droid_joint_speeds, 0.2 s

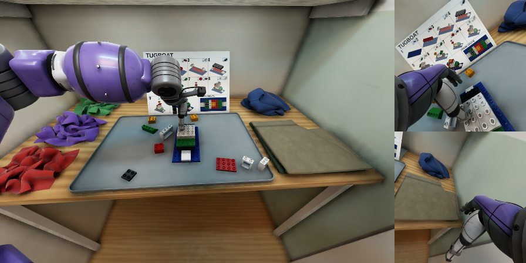R joints 130 78 -73 117 -106 83 -134, 512 -335 166, 0 0 -100, 99 -14 0, 96, tips 15 -12 123, 21 106 124, 4 106 125, -13 107 122. L joints 144 54 -108 113 60 -77 86, 577 230 83, 4 0 -100, -92 -38 -3, 72, tips 13 -3 124, 24 -90 126, 6 -90 125, -10 -41 66. Torso joints 277. Base. Head 21 39. Camera 203 30 369, 72 27 -63, 35 -94 0

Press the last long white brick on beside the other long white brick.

[0.00, 0.00, 0.00, 0.00, 0.00, 0.00, 0.00, 0.00, 0.000, 0.000, 0.000, 0.000, 0.000, 0.000, 0.000, 0.000, 0.000, 0.000, 0.000, 0.000, 0.01, 0.00, 0.01, -0.01, 0.01, 0.00, -0.02, 0.27, 0.005, -0.002, 0.001, 0.000, 0.000, 0.000, 0.000, 0.000, 0.000, 0.000, 0.000, 0.000, 0.000, 0.000, 0.000, 0.00, 0.00, 0.00]
